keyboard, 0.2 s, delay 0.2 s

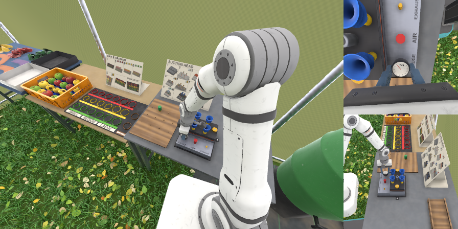R 76 647 389, 0 100 0, -33 0 -94, 44. Base. Camera 737, 0 76 64, 100 0 0

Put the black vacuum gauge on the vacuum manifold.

> f4 x10
